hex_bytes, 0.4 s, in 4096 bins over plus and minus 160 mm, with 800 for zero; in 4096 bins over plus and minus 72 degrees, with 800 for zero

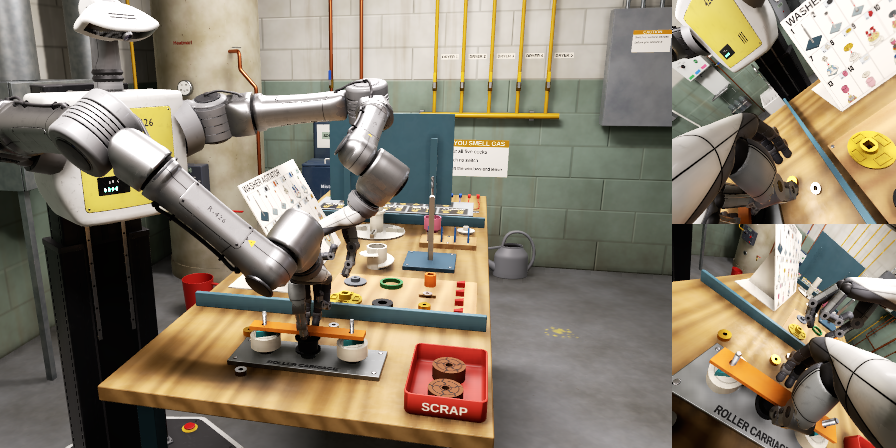R -59 473 1012, 0 100 0, 24 0 97, 35, tips 14 25 134, 26 76 135, 7 76 136, -11 46 61. L -9 411 1150, 0 100 0, 97 0 -24, 34, tips 14 -25 134, 26 -76 135, 7 -76 135, -11 -44 71. Base. Camera 1324, 0 26 96, 100 1 0

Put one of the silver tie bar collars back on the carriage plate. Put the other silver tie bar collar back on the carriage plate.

8007FD6B58008008009F080680C7F98008008008008008008017F1845800800800800800800AAE800800800800800800800800800800800800800800800
